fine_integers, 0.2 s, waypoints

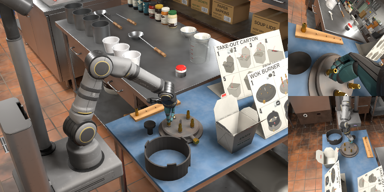R 476 1 954, -14 -10 -99, 79 59 -17, 7, tips 12 29 104, 21 50 105, 5 47 105. Base. Camera -234 -1020 1906, 42 72 -55, 85 -53 -5
47569,110,95402,-13638,-27343,2312,658,1243,2932,10435,2080,5045,10461,539,4656,10529,0,0,0

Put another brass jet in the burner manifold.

47379,252,95368,-21291,-20939,2125,0,1491,3923,10131,1929,4625,10349,511,4206,10363,-3,1,1
